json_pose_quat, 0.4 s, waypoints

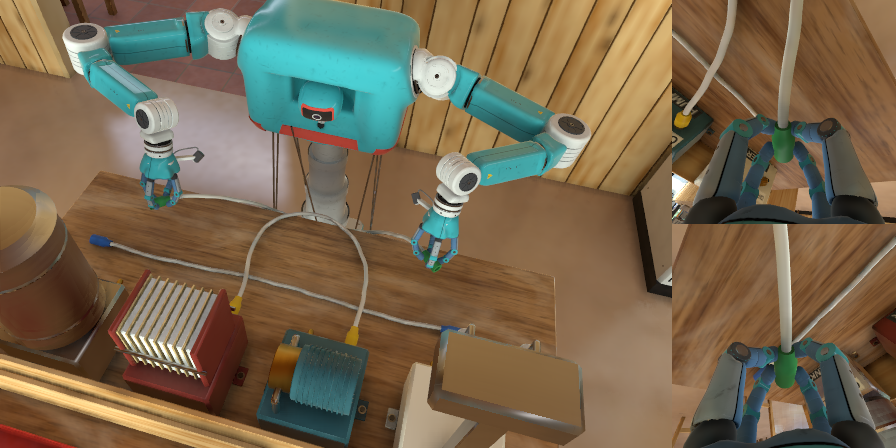R 448 -288 120, 31 -3 -95, 95 -5 31, 24, tips 0 -14 120, 18 0 122, 0 23 122, -19 0 122. L 420 349 112, 33 -4 -94, -94 -5 -33, 24, tips 0 15 121, 17 0 121, 0 -22 123, -21 0 122. Base. Camera 1088 268 1011, -61 -13 -78, -26 96 5
{"right": {"position": [0.448, -0.288, 0.120], "rotation": [0.116, 0.718, 0.679, 0.103], "gripper": 0.024, "thumb": [0.000, -0.014, 0.120], "index": [0.018, 0.000, 0.122], "middle": [0.000, 0.023, 0.122], "ring": [-0.019, 0.000, 0.122]}, "left": {"position": [0.420, 0.349, 0.112], "rotation": [0.103, -0.710, 0.683, -0.136], "gripper": 0.024, "thumb": [0.000, 0.015, 0.121], "index": [0.017, 0.000, 0.121], "middle": [0.000, -0.022, 0.123], "ring": [-0.021, 0.000, 0.122]}, "base": [0.000, 0.000, 0.000]}

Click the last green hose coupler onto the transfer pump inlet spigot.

{"right": {"position": [0.518, -0.294, 0.108], "rotation": [0.098, 0.548, 0.823, 0.107], "gripper": 0.009, "thumb": [0.000, 0.017, 0.093], "index": [-0.028, 0.001, 0.069], "middle": [0.000, -0.026, 0.070], "ring": [0.027, 0.001, 0.070]}, "left": {"position": [0.484, 0.201, 0.117], "rotation": [0.080, -0.527, 0.832, -0.154], "gripper": 0.009, "thumb": [0.000, -0.019, 0.091], "index": [-0.027, 0.000, 0.072], "middle": [-0.001, 0.026, 0.069], "ring": [0.027, 0.000, 0.068]}}
